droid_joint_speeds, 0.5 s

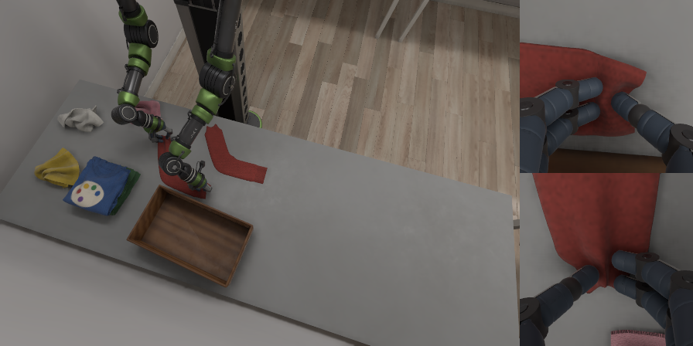R joints -8 -5 88 37 -99 67, 379 -116 798, 0 0 -100, 51 -86 0, 11, tips 0 -15 145, 12 13 146, -12 13 146. L joints -17 22 54 -39 -86 -72, 563 151 798, 0 0 -100, 10 100 0, 8, tips 0 13 145, 12 -12 146, -12 -12 146. Torso joints 738. Base. Camera 783 476 1835, -33 -9 -94, -28 96 1

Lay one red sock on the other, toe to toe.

[0.00, 0.00, 0.00, 0.00, 0.00, 0.00, 1.00, 0.000, 0.014, -0.001, 0.000, -0.013, -0.001, 0.000, -0.012, 0.000, -0.02, 0.01, -0.02, 0.00, -0.01, 0.02, 1.00, 0.000, -0.014, 0.000, 0.000, 0.013, 0.000, 0.000, 0.013, 0.000, 0.000, 0.000, 0.000, 0.000]
